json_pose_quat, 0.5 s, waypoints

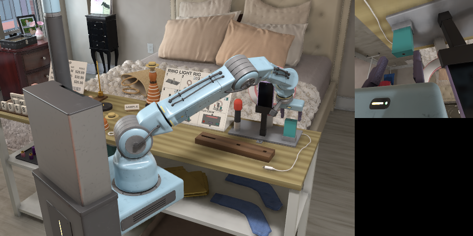R 762 -128 138, 30 12 -95, -31 95 2, 59. Base. Camera -589 -909 827, 62 66 -42, 72 -69 -2
{"arm": {"position": [0.762, -0.128, 0.138], "rotation": [0.160, -0.154, 0.974, 0.034], "gripper": 0.059}, "base": [0.000, 0.000, 0.000]}

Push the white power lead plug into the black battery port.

{"arm": {"position": [0.706, -0.166, 0.121], "rotation": [-0.004, 0.043, 0.993, 0.109], "gripper": 0.055}}
